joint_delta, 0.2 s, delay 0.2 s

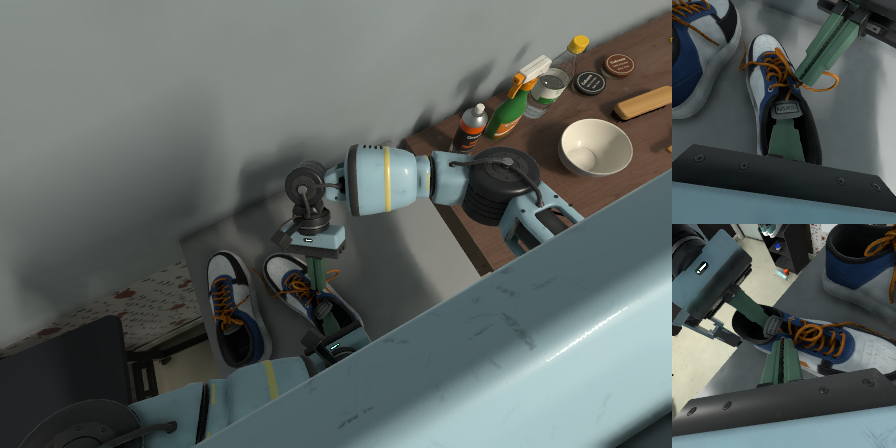R joints 97 19 -82 72 -58 89 -76, 454 -12 108, -59 45 -67, 72 66 -20, 3. L joints 125 5 -125 133 -142 83 134, 388 14 84, 68 -12 -73, -15 -99 2, 0. Torso joints 439. Base. Camera 307 -37 744, 33 -11 -94, -59 -80 -11

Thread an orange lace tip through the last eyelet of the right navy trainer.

R500500500500500500500503 L506506505501506496493501 B500500500
